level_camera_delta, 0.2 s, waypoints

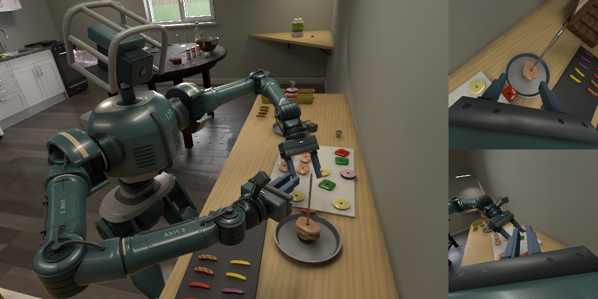R 125 420 561, 72 4 69, 69 1 -72, 14. L 207 524 708, 17 77 -62, -97 0 -26, 67. Base. Camera 704, -4 50 87, 100 9 0

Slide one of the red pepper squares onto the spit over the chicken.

R500500500 L507529508494517499500 B500500500
